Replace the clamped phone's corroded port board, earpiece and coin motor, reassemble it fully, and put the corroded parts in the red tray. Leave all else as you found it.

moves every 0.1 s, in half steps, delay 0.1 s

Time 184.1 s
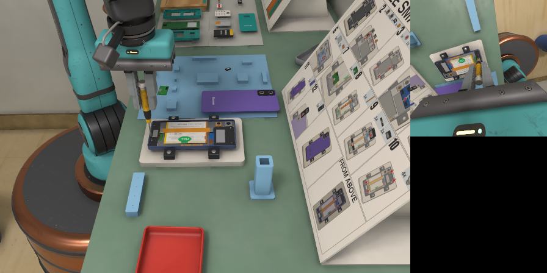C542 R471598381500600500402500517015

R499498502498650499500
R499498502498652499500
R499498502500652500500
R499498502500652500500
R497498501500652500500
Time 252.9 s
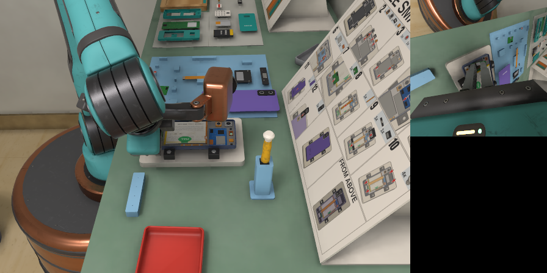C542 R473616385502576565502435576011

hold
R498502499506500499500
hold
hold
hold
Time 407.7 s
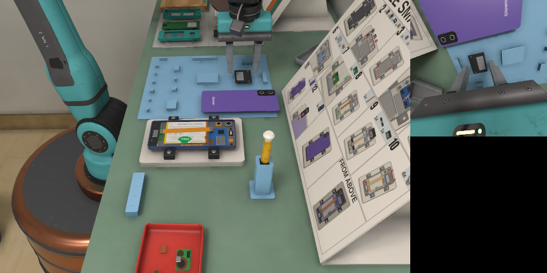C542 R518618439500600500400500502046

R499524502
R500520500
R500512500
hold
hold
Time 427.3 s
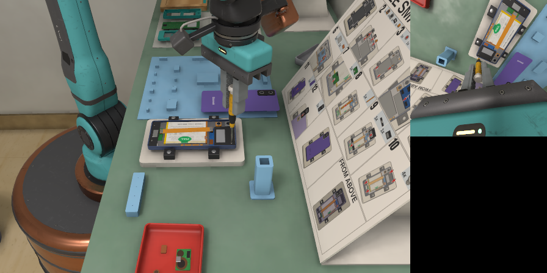C542 R508598378499600500448499586015

R497502498498652499500
R497502498498652499500
R497502498498652499500
R497502498498654499500
R496502500497654501500
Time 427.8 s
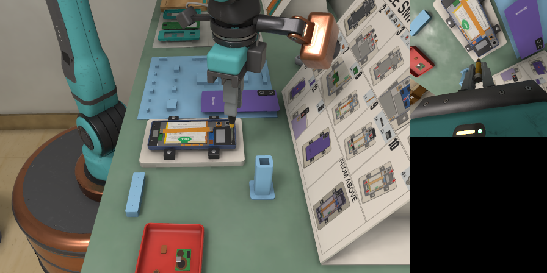C542 R508598377500600501545499589015

R496502500497654501500
R494502501497654501500
R494502501497652501500
R493502503500652500500
R493502503500652500500
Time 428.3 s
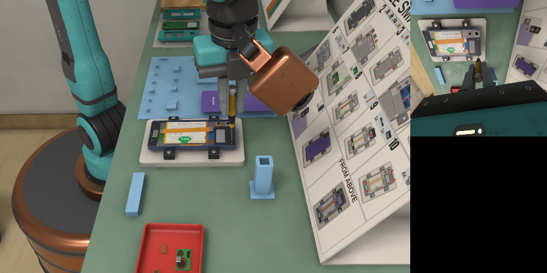C542 R508598377500600500600500508015

R495502504500654500500
R497502505499654502500
R497502505499654502500
R499502506500652500500
R499502506500652500500
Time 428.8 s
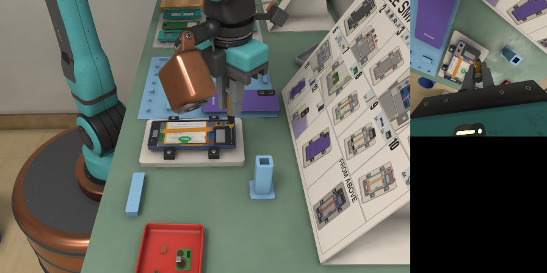C542 R507599377500600500560500420015

R500502504500652500500
R501502506502654501500
R501502503500634500500
R501502503501590498500
R499502502501548498500
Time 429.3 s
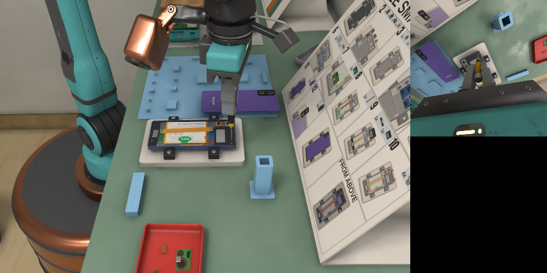C542 R507599378500600500465500406015

R499502502
hold
R499502502500502500500
hold
hold
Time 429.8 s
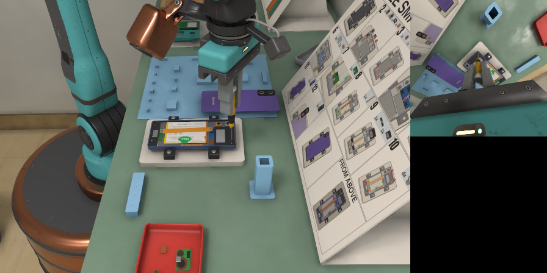C542 R507599378500600500446500416015

R499498502
R497494501
R497492498500472500500
R497492498500428500500
R498492496498386499500
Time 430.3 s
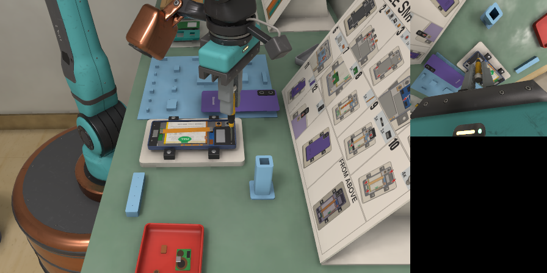C542 R507598378500600500451500413015

R499494497498362499500
R499496497498354499500
R501498498498350499500
R500498500498350499500
R502498501498348499500
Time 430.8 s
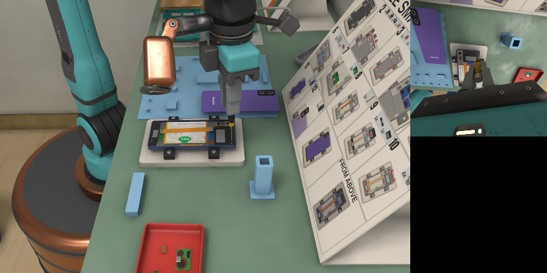C542 R507598377500600500539500408015

R502496501498348499500
R502498501498348499500
R502498501500348500500
R502498501500348500500
R503498502500348500500
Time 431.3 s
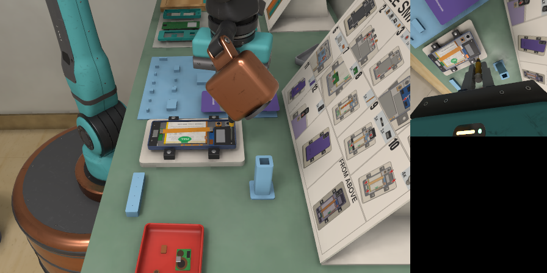C542 R508598377500600500599500484015

R502498504498348499500
R502498504499350497500
R501496506501350498500
R500496504500348500500
R500498504500348500500
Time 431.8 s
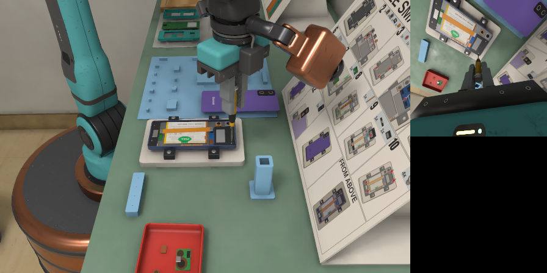C542 R508598377500600500566500575015

R499498506500348500500
R499498506500348500500
R497498505500348500500
R497498505502348501500
R495498504502348501500
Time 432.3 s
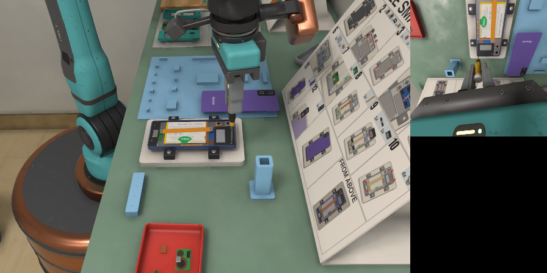C542 R508598378500600499471501596015

R495498504502348501500
R495498504500348500500
R495496504500348500500
R494496501499350502500
R496498500499350502500
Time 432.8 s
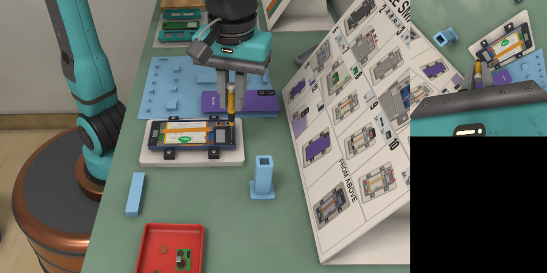C542 R508598378501600500403501526015

R496498500499356502500
R496498500500392500500
hold
hold
hold
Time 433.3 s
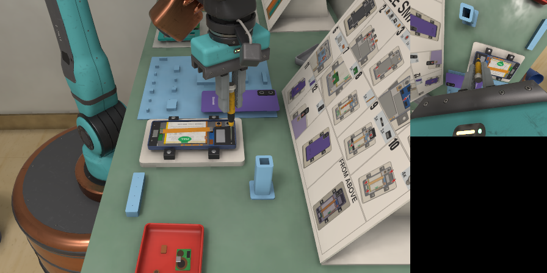C542 R507598378500600500412501452015

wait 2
R501498503
R501500503
R501504503
R499506502
R499506502
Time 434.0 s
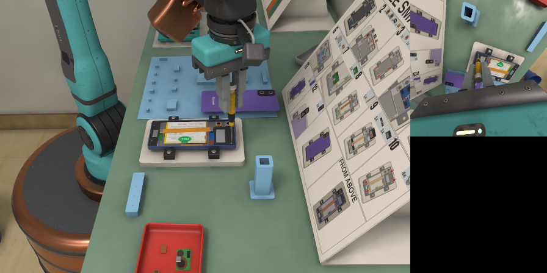C542 R507598378500600500413500451015

hold
hold
R499502502500544500500
R499504502500590500500
R502504501500628500500
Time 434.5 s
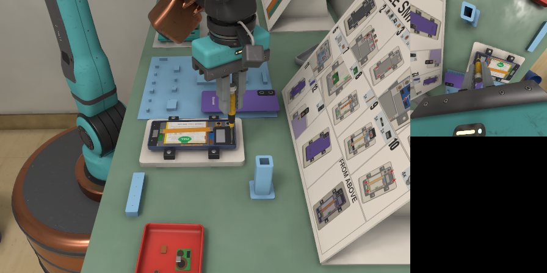C542 R507598378500600500411500454015

R502504501500644500500
R503504499500650500500
R503504499500652500500
R503504499500654500500
R501504498500654500500
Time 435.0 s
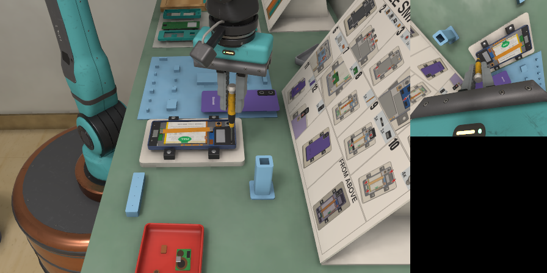C542 R508598378500600500409500541015

R501504498498654499500
R501504498498654499500
R498504499498652499500
R498504499498652499500
R498504499498652499500
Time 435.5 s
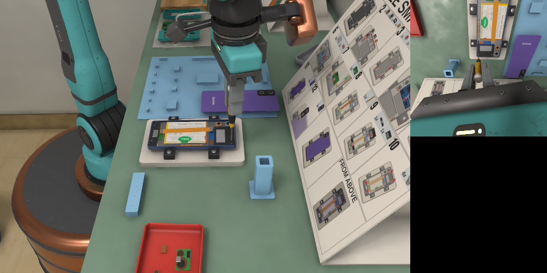C542 R508598377499600501487499599015

R498504499498654499500
R498504499498654499500
R497504498498654499500
R496504500498654499500
R496504500498654499500
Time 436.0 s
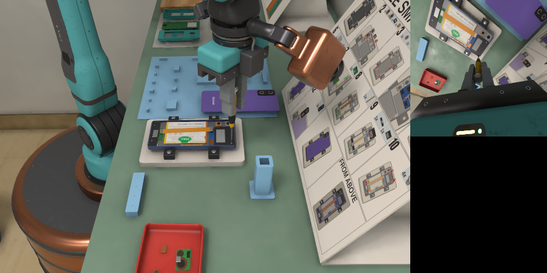C542 R508599377500600501577500564015

R496504500499652502500
R496504500499652502500
R494504501499652502500
R496504502500654500500
R495504504500654500500
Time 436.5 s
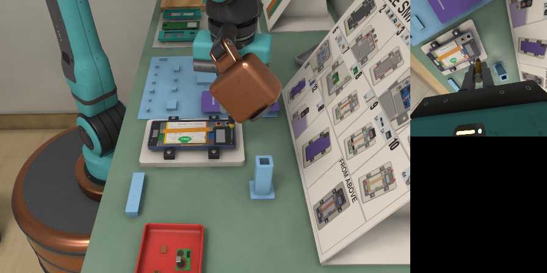C542 R508599377500600500595500469015

R496504502500654500500
R498504503500652500500
R498504503500652500500
R500504504500652500500
R500504504500654500500
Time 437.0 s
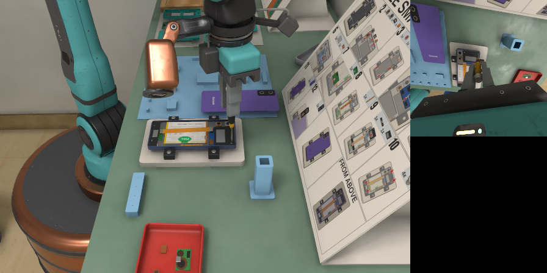C542 R507599377500600500524500403015

R500504504500634500500
R500504504500592500500
R499504502
hold
hold
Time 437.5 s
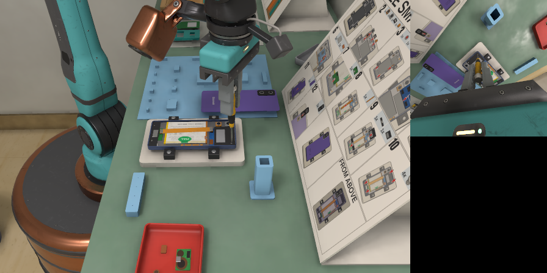C542 R507599378500600499448499414015

hold
hold
R497498501
R497492501500492500500
R497490498500454500500
